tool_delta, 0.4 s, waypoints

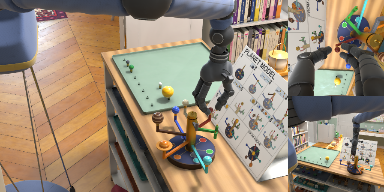R 226 900 1364, -5 100 -3, -93 -5 -35, 25, tips 0 -25 177, 15 24 178, -15 23 178. Base. Camera 1047, 0 53 85, 100 1 0

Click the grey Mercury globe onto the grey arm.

R486503471500500500501t500500500i500500500m500500500 B500500500
